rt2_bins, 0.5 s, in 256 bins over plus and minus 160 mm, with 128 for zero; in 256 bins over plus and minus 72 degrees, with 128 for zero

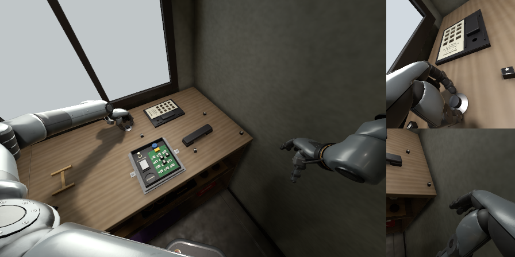R 437 -250 194, 0 0 -100, 100 0 0, 96, tips 17 -13 122, 29 106 123, 6 107 125, -18 107 121. L 614 492 23, 0 0 -100, -96 28 0, 18, tips 17 -23 124, 26 -70 125, 6 -44 75, -13 -40 66. Base. Head 11 48. Camera 127 15 641, 65 13 -75, 20 -98 0

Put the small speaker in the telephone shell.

0 128 128 128 128 128 128 0 128 128 128 128 128 128 128 128 128 128 128 128 128 128 128 128 128 128 255 128 121 128 128 136 128 128 128 128 128 128 128 128 128 128 128 128
